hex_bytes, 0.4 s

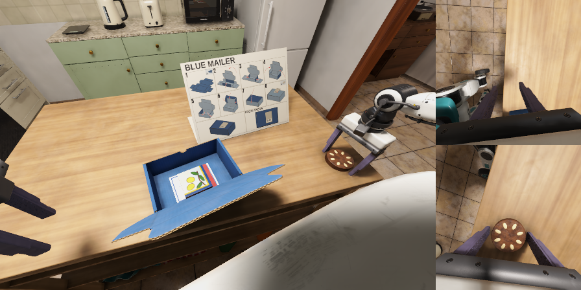R 440 501 368, 0 100 0, -43 0 90, 103. L -336 352 93, 0 100 1, -43 -1 90, 60. Base. Head -26 49. Camera 1364, 0 75 66, 100 0 0

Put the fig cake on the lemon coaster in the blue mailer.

8008008008008008003E9800800800800800800877800800800800800
